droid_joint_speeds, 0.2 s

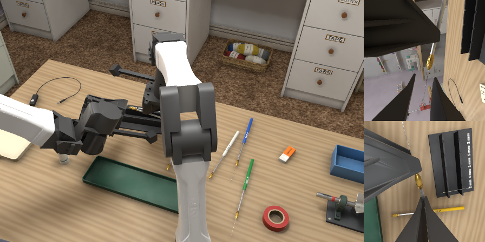R joints 23 25 75 71 85 108, 436 -78 929, 11 15 -98, 99 9 12, 3. L joints 58 15 120 -14 157 98, 422 -22 944, 96 20 -20, -25 30 -92, 26. Camera -261 -332 1642, 68 15 -71, 23 -97 2

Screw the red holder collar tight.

[0.00, 0.00, 0.00, 0.00, 0.00, 0.00, 1.00, -0.10, -0.11, 0.20, -0.24, -0.60, -0.18, 0.65]
